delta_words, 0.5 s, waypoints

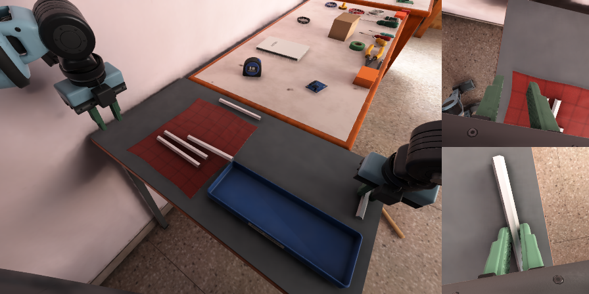R 338 426 218, 14 97 20, 80 1 -59, 14. L -267 331 362, -11 99 8, 62 1 79, 31. Base. Head 8 50. Camera 441, 0 77 64, 100 0 0

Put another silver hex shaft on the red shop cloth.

R left 10 up 33 away 2 ccw 6 close 7 L right 1 tipaway 0 B500500500 E500501
